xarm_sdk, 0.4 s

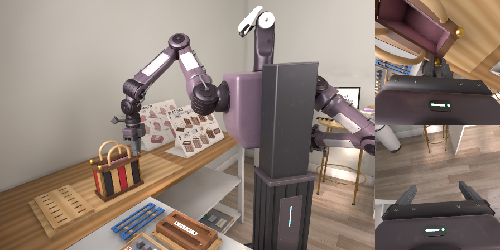R 322 -478 -6, 40 -55 -73, -81 -59 0, 110. L 196 513 170, 0 0 -100, 89 -46 0, 17. Base. Camera -743 419 542, 95 -14 -27, -16 -98 -6
right.set_servo_cartesian([322.4, -477.5, -5.6, 179.9, -43.2, -53.9])
right.set_gripper_position(850)
left.set_servo_cartesian([196.4, 512.8, 169.9, 179.9, 0.0, 62.7])
left.set_gripper_position(132)
base.move(0.0, 0.0, 0.0)

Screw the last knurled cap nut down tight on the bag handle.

right.set_servo_cartesian([322.4, -477.9, -5.7, 180.0, -43.2, -54.0])
left.set_servo_cartesian([196.3, 512.8, 170.4, 180.0, 0.1, 10.1])
left.set_gripper_position(0)
